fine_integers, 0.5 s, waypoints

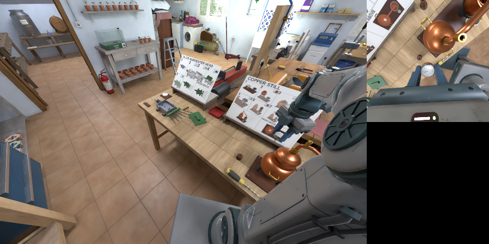R 406 -160 291, 0 0 -100, -95 -31 0, 32. Base. Camera 3 167 690, 70 15 -70, 21 -98 0
40579,-15979,29108,25458,-18384,63,3220,0,0,0

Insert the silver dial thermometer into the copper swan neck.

37703,-22717,36950,25421,-18406,23,2222,-5,1,-4
